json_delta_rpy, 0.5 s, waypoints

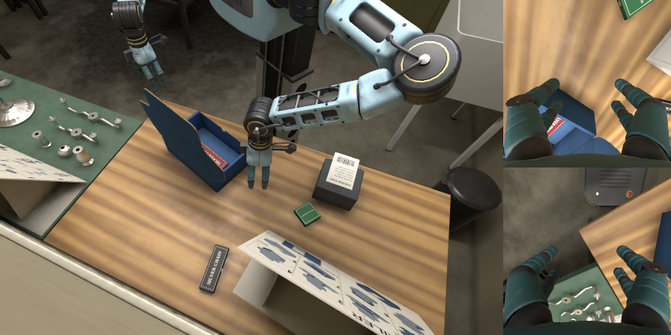R 331 -198 129, 0 0 -100, -2 100 0, 82, tips 19 -49 131, 19 49 131, -19 49 131, -19 -49 131. L 260 319 106, 0 0 -100, 65 76 0, 76, tips 19 46 131, 19 -46 131, -19 -46 131, -19 46 131. Base. Camera 532 641 776, -33 -43 -84, -80 60 0

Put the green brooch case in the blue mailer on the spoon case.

{"right": {"thumb": {"thumb_x": 0.0, "thumb_y": -0.2, "thumb_z": 0.0}, "index": {"index_x": 0.0, "index_y": 0.4, "index_z": 0.0}, "middle": {"middle_x": 0.0, "middle_y": 0.4, "middle_z": -0.1}, "ring": {"ring_x": 0.0, "ring_y": -1.1, "ring_z": 0.3}}, "left": {"position": {"x": -59.2, "y": 161.3, "z": -17.7}, "rotation": {"roll": 0.5, "pitch": 0.4, "yaw": 32.9}, "grip": 0.69, "thumb": {"thumb_x": 0.0, "thumb_y": -0.1, "thumb_z": -0.1}, "index": {"index_x": 0.0, "index_y": -0.4, "index_z": 0.0}, "middle": {"middle_x": 0.0, "middle_y": -0.4, "middle_z": 0.0}, "ring": {"ring_x": 0.0, "ring_y": 0.4, "ring_z": 0.0}}, "base": {"forward": -0.1, "left": 0.2, "turn_left": 0.0}}
